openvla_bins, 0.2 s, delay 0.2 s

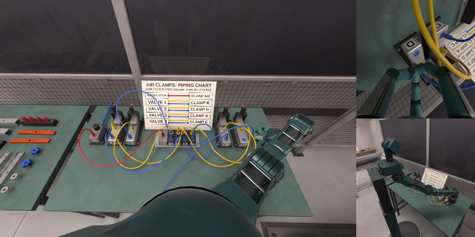R 403 98 756, -37 6 93, -44 -89 -12, 0, tips 0 1 147, 10 6 150, -10 6 151. Base. Head 13 51. Camera 750, 0 -63 -78

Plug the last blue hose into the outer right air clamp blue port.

126 128 128 129 128 129 58 128 128 128 128 128 128 128 128 128 128 128 128 128 128
